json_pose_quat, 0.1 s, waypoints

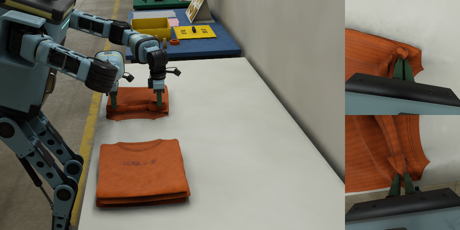R 328 -74 847, 0 11 -99, 0 -99 -11, 12. L 525 -77 847, -1 8 -100, 1 -100 -8, 3. Base. Camera 532 -1828 1584, 3 91 -41, 100 -4 -3
{"right": {"position": [0.328, -0.074, 0.847], "rotation": [0.054, -0.999, -0.002, -0.001], "gripper": 0.012}, "left": {"position": [0.525, -0.077, 0.847], "rotation": [0.042, -0.999, -0.005, 0.003], "gripper": 0.003}, "base": [0.000, 0.000, 0.000]}

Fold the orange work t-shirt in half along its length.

{"right": {"position": [0.328, -0.076, 0.845], "rotation": [0.053, -0.999, -0.002, -0.001], "gripper": 0.018}, "left": {"position": [0.525, -0.078, 0.845], "rotation": [0.040, -0.999, -0.005, 0.002], "gripper": 0.014}, "base": [0.000, -0.001, 0.000]}
